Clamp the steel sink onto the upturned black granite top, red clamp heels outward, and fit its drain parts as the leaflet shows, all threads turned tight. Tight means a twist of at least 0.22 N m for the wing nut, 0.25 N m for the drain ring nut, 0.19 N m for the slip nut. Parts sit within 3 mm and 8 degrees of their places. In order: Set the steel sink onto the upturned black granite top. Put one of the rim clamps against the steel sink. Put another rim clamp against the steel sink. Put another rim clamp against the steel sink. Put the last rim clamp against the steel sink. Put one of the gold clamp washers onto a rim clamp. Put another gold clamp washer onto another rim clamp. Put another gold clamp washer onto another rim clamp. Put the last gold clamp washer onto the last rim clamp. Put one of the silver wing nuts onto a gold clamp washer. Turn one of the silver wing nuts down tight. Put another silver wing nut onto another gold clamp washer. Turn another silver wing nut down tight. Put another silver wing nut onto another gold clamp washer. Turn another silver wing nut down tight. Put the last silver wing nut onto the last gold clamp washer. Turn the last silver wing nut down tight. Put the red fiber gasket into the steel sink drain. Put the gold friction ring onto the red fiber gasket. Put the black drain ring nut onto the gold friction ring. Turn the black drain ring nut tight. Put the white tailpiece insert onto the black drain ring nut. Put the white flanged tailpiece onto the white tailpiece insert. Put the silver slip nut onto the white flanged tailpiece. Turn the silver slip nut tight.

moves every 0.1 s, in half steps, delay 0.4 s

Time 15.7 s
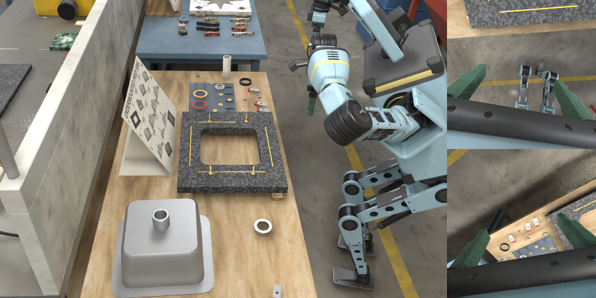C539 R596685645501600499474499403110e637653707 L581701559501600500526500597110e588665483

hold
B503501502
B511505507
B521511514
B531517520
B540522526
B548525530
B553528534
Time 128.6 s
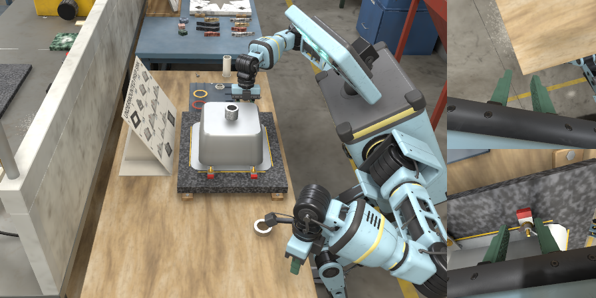C539 R529752611501598479600500503042e584691675 L553724413500600500550500587031e623695390

R464500521
R466500525
R472498522
hold
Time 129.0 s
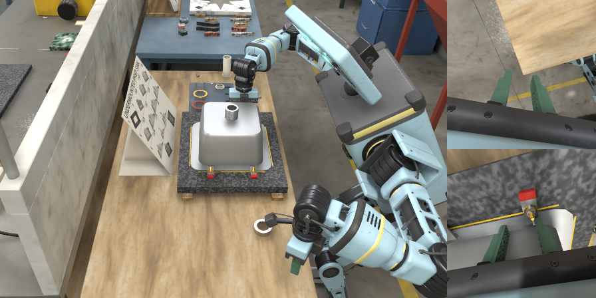C539 R526752604502598479600499504043e578690672 L553725413500600500550500587031e623695390

hold
R489500509505498508505
R500496500504498506500
R500476498500498502500
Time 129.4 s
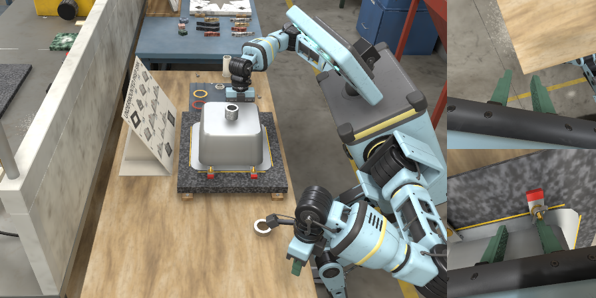C539 R524752605503597478600497503047e577690671 L553725412500600500550500587031e623695390

R497458506498500498490
R502464542502498498484
R509486580506494499500
R513508605508492501500e563508529
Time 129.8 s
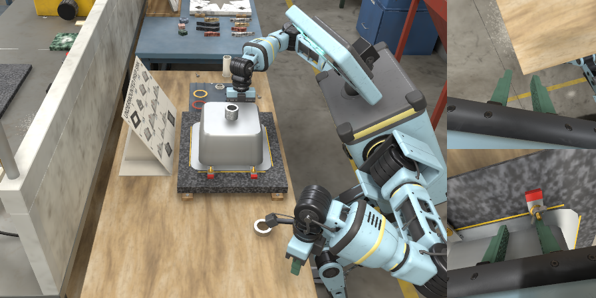C539 R524752605502598479600499503043e578690671 L553725413500600500550500587031e623695390

R514520619508492501500
R516528621510490501500
R516536621512490501500
R514538621510490503500
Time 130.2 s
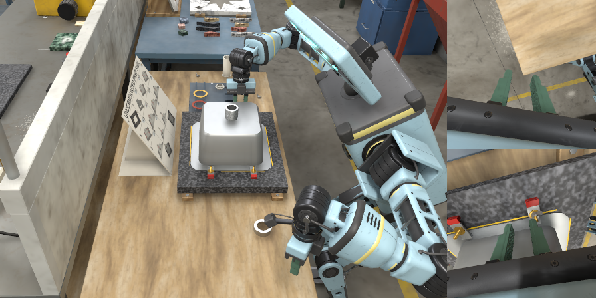C539 R525746613503598480600498504026e583690674 L553725413500600500550500587031e623695390

R514536619510492503500
R513532609508494503500
R512528593506494501500
R508520566
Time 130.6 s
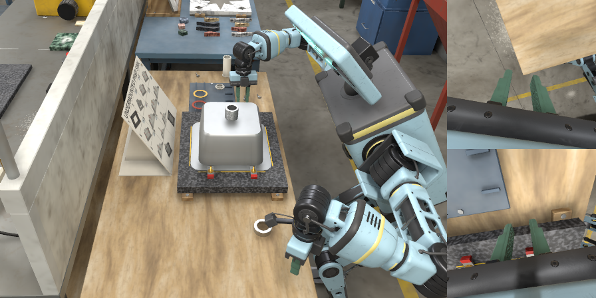C539 R528752640503599487599499511026e597693679 L553725413500600500550500587031e623695390

R505512540
R502504518
hold
hold
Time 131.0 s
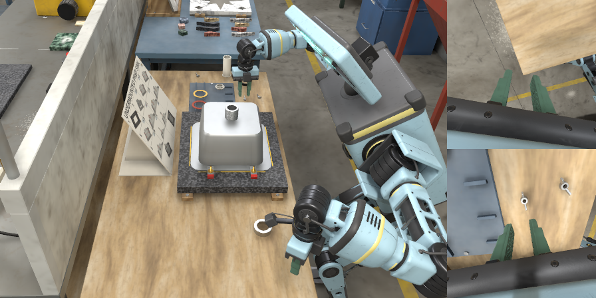C539 R531759664501600492599500517026e606696682 L553725413500600500550500587031e623695390

hold
R502504500
R504508500
R504508500
R502508500
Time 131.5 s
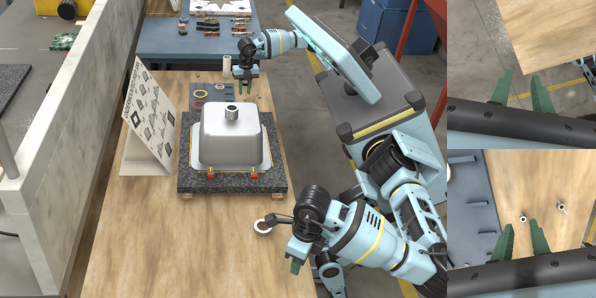C539 R531760669501600493599500517026e607697682 L553725413500600500550500587031e623695390

R504508500500498502500
R504508500
R502508500
R500508500
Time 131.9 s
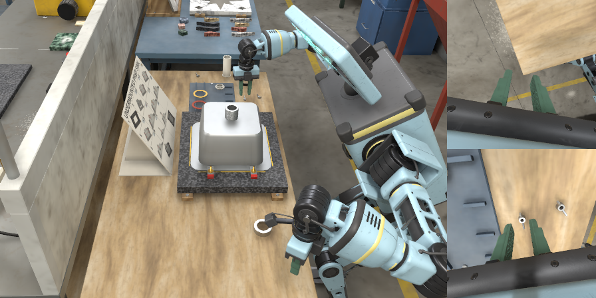C539 R532762669502600493599500517026e608697682 L553725413500600500550500587031e623695390

R500510500
R500510500
R500510500
R500510500
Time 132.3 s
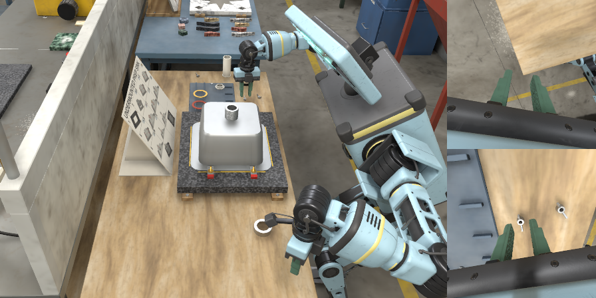C539 R533764669501600493598501518026e609697682 L553725413500600500550500587031e623695390

R500510500
R500510500
R500510500
R500510500
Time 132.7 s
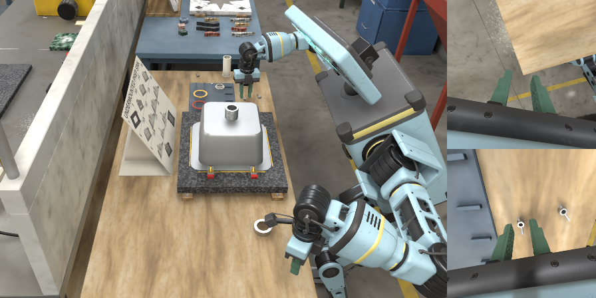C539 R533766669501600493598501518026e608697682 L553725413500600500550500587031e623695390

R500510500
R500510500
R500500500
hold
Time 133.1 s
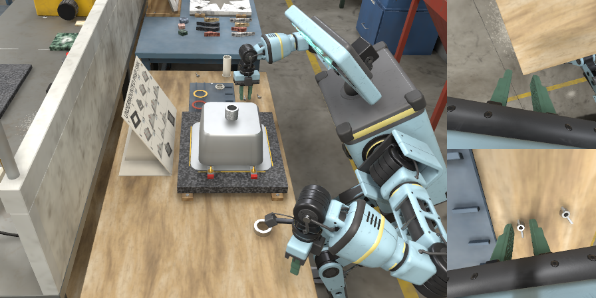C539 R533768669501600493598501518026e608698682 L553725413500600500550500587031e623695390

hold
hold
hold
hold
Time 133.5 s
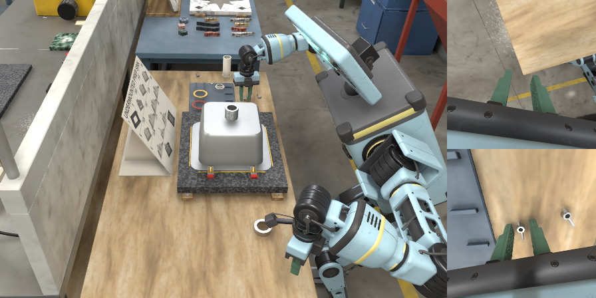C539 R533769669501600493598500518026e608698682 L553725413500600500550500587031e623695390

hold
hold
R500500502500500500474
hold
R500500500
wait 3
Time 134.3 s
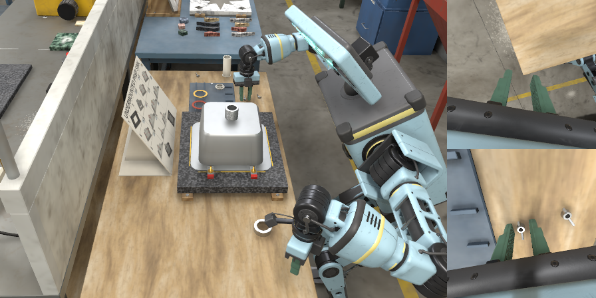C539 R533769669501600493598501518018e608698682 L553725413500600500550500587031e623695390

R500486500
R500472496500498500500
R500460474500488500500
R500452448502476500500
R499440422502462498500
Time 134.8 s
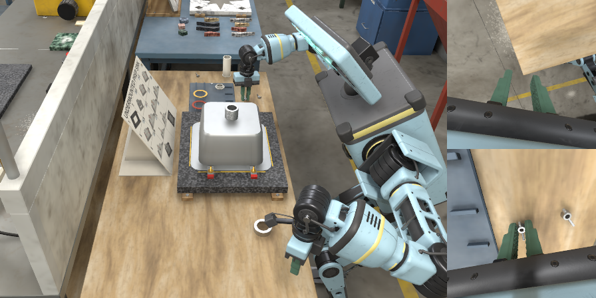C539 R533769669501600493598501518012e608698682 L553725413500600500550500587031e623695390

R500428404500448498500
R501424398498440498500
R501424398498434500500
R501424396500430500500
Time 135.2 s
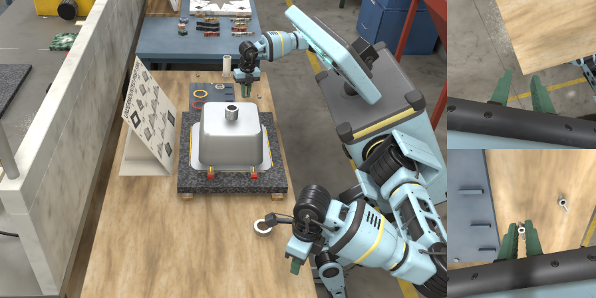C539 R533761663501600494596501527012e608697682 L553725413500600500550500587031e623695390

R501424396500426498500e432466476
R501424396500422498500e427456470
R499424396500420498500
R499432394500416498500
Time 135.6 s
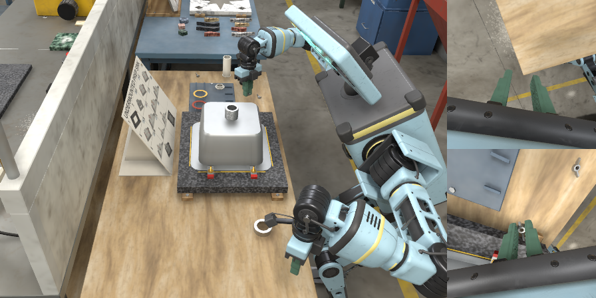C539 R533746644504600495580500561012e600694680 L553725413500600500550500587031e623695390

R498442388498410498500
R500464382498404498500e414460431
R499484376500400500500
R499496372500400500500
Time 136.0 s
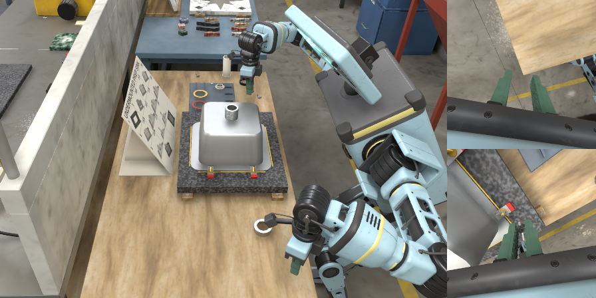C539 R533730621506600498533499594012e583686674 L553725413500600500550500587031e623695390

R497500372498402500500
R497502372498408500500e427488394
R499502370500414500500e436486389
R499500370500422500500
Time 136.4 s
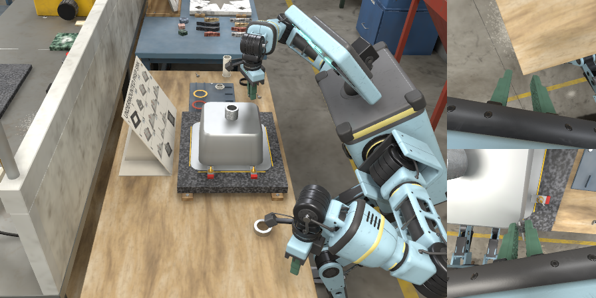C539 R533719592507600504455500589012e564677659 L553725413500600500550500587031e623695390

R497502370500430500500
R497516374498450500500
R498536384498470500500
R499572420500486500500
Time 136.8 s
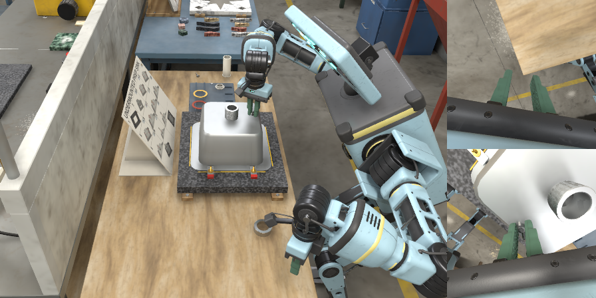C539 R533719563503600507407500538012e547674635 L553725413500600500550500587031e623695390

R500600458e487544463
R499594486498500500500
R498572498
R500550502
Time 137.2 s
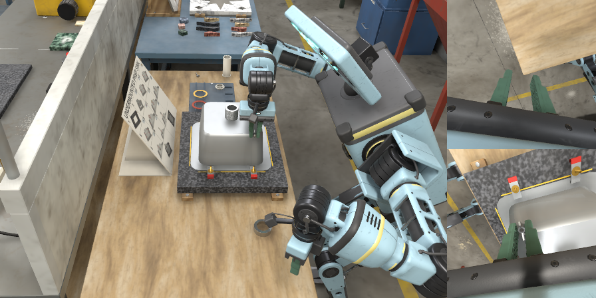C539 R533723536500600508400500499012e539676609 L553725413500600500550500587031e623695390

R500532502
R500516502
hold
R500500500
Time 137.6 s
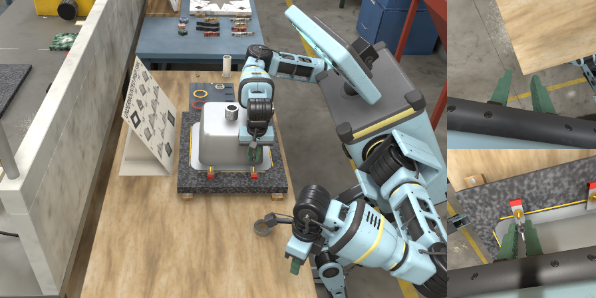C539 R533742530500600507400501497012e537685604 L553725413500600500550500587031e623695390

hold
hold
R502502500
R504504500
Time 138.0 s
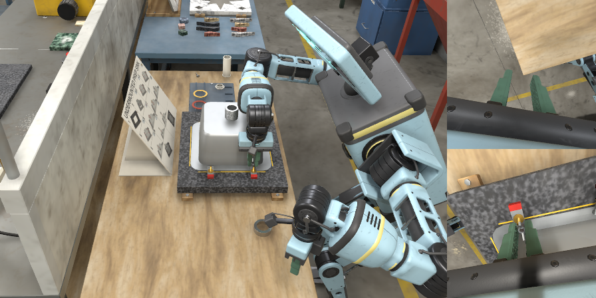C539 R534746530500600507400500497012e537688604 L553725413500600500550500587031e623695390

R506506499
R506508499
R504508500
R502508500
R500508500
R500510500
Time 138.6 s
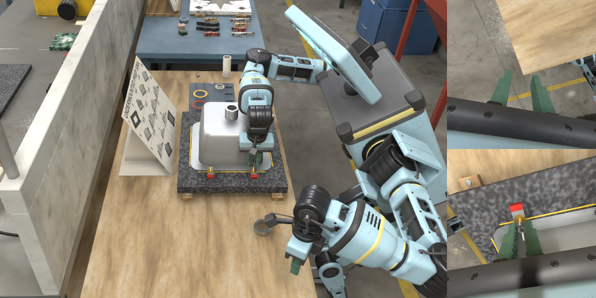C539 R534747530500600507400500497012e536688604 L553725413500600500550500587031e623695390

R500512500
R500500500
hold
hold
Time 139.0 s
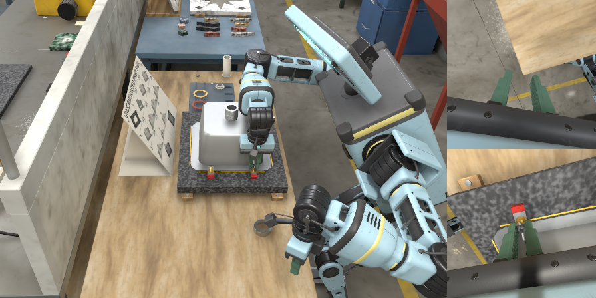C539 R535748530500600507400500497012e536689604 L553725413500600500550500587031e623695390

hold
hold
hold
hold
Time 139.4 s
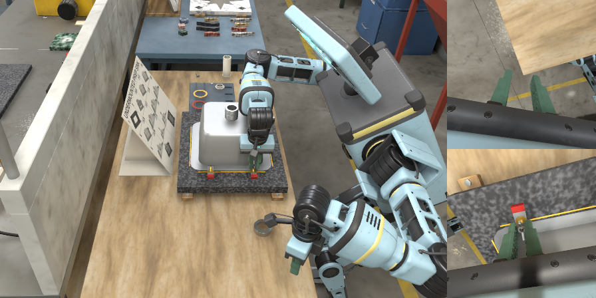C539 R535748530500600507400500497012e536689604 L553725413500600500550500587031e623695390

R500502500
R500504500
R500506500
R500508500
hold
R500506500
hold
R502504500
R502502498
R502504498
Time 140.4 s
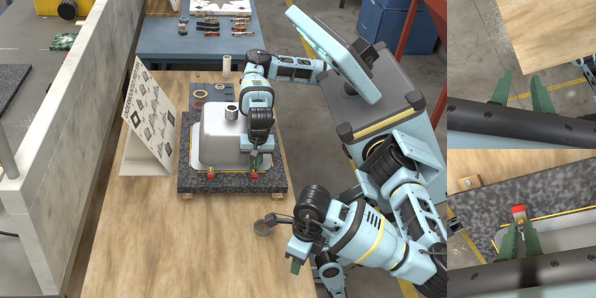C539 R535748530500600507400500497012e536689604 L553725413500600500550500587031e623695390

R500504500
R500504500
R500504500
R500504500
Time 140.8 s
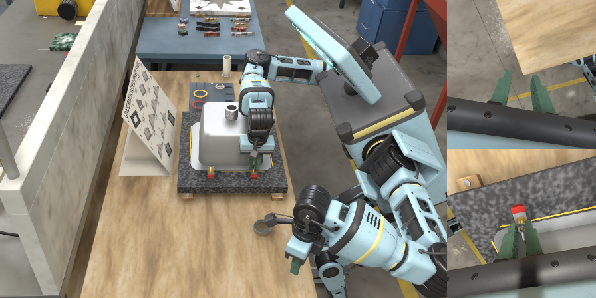C539 R535749530500600507400500497012e536690604 L553725413500600500550500587031e623695390

R500504500
R500506500
R500506500
R500506500
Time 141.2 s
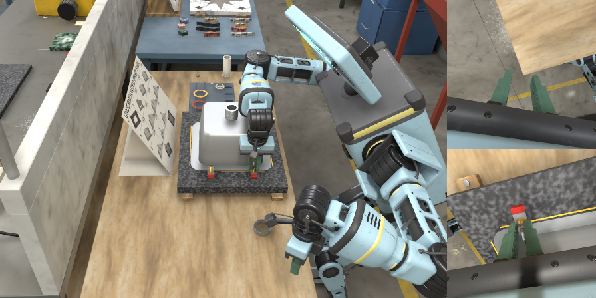C539 R535750530500600507400500497012e536690604 L553725413500600500550500587031e623695390

R500504500
R500506500
R500506500
R500506500
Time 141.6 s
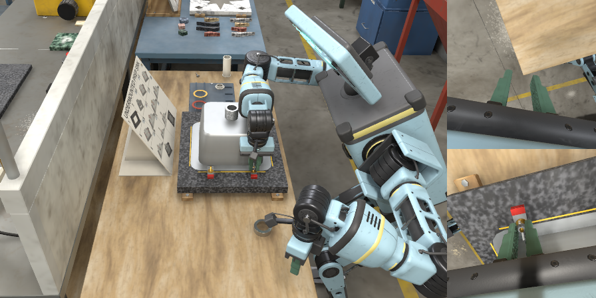C539 R535751531500600507400500497012e536691604 L553725413500600500550500587031e623695390

R500506500502500500500
R500508500
hold
hold
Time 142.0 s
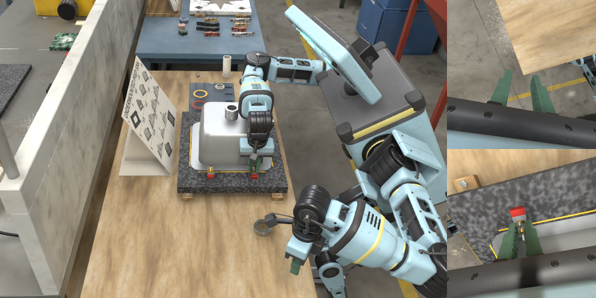C539 R535752530500600507400500497012e536691604 L553725413500600500550500587031e623695390

hold
R500506500
hold
R500500500
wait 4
R500500500500500500529
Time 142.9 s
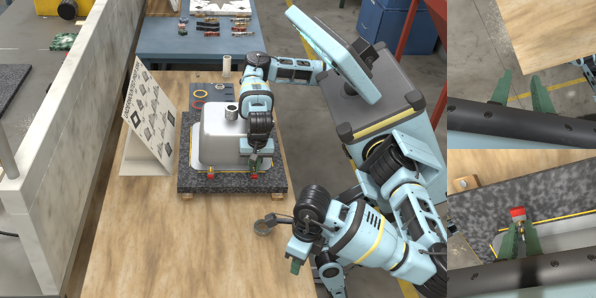C539 R535752530500600508400500497012e536691604 L553725413500600500550500587031e623695390

hold
hold
hold
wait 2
R502500504504500500500
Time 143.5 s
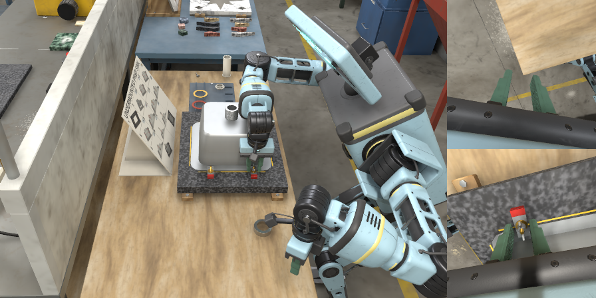C539 R535752530500600508400500497033e536691604 L553725413500600500550500587031e623695390

R518500521516500501500
R533498533524500502500
R540498525518500500500
R539500509
R534500497
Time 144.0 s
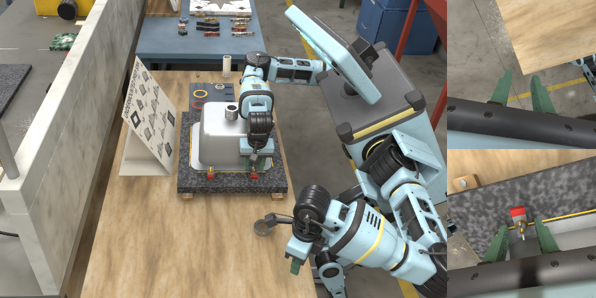C539 R535752531500600509400500497041e536691603 L553725413500600500550500587031e623695390

R523500484
R511500461
R502502448
R496502454
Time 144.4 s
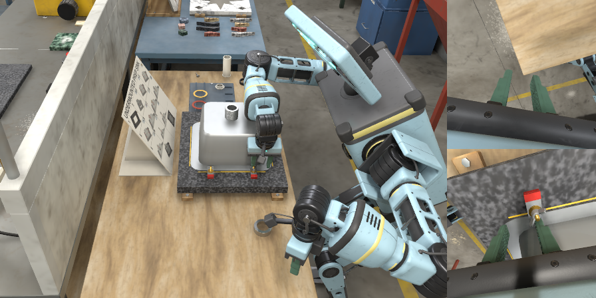C539 R541752536499598521400500497043e536689601 L553725413500600500550500587031e623695390

R486500477
R473498492
R464500499
R468500507
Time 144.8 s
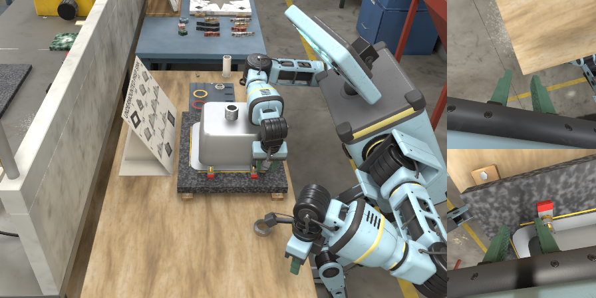C539 R545752529500598521400500497041e536690594 L553725413500600500550500587031e623695390

R481500516
R491498537
R497498554
R504500546
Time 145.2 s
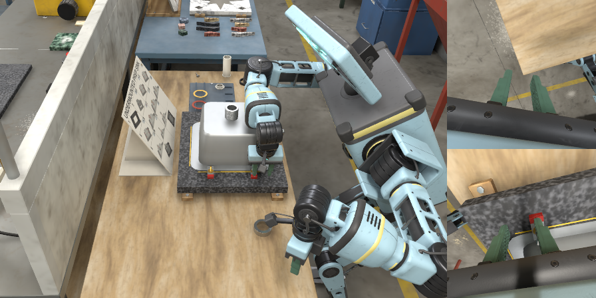C539 R541752526500598521400501497041e537690591 L553725413500600500550500587031e623695390

R514502525
R527500510
R534500503
R532500495500500500500
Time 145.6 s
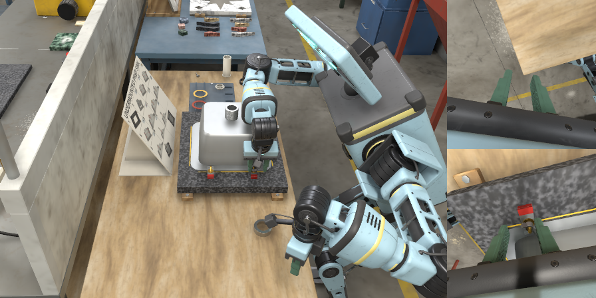C539 R538752532500598521400500497041e536690598 L553725413500600500550500587031e623695390

R523500482
R513500461e501494460
R504500448
R496500456
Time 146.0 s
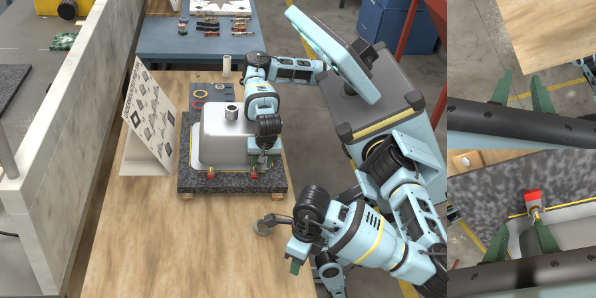C539 R541752536499598521400500497043e536690601 L552725413500600500550500587031e623695390

R486500477
R471500492
R464500499
R470500505
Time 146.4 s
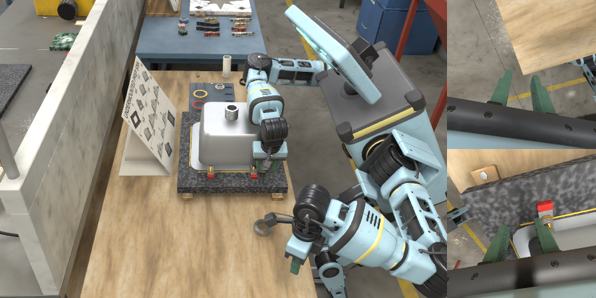C539 R545752529499598521400500497041e536689594 L553725413500600500550500587031e623695390

R481500516
R489500537
R497500554
R506500546
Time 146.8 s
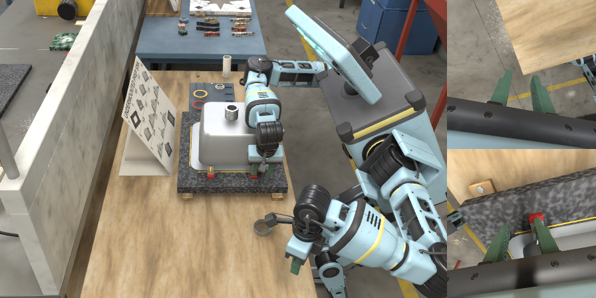C539 R541752526500598521400500497041e537690592 L553725413500600500550500587031e623695390

R514500525
R527500510
R534500501
R532500495
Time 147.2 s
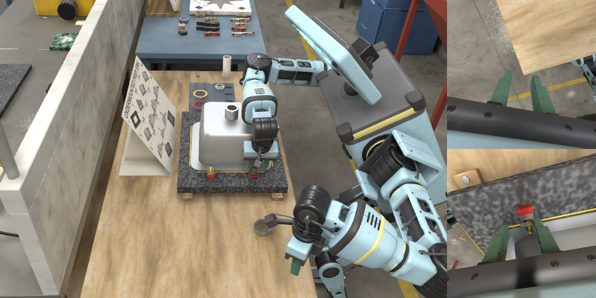C539 R538752532499598520400500497042e536690598 L553725413500600500550500587031e623695390

R523500484
R511500461
R503500446
R496500454
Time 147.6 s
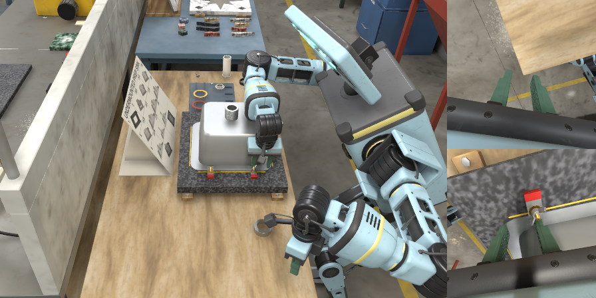C539 R542752536499598521400499497042e536689601 L552725413500600500550500587031e623695390

R486500477
R473500492
R466500499
R468500507
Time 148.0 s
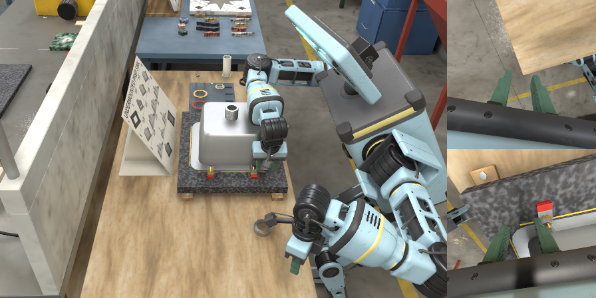C539 R545752529499598521400500497041e536690594 L553725413500600500550500587031e623695390

R479500516
R489500537
R496500552
R506500546
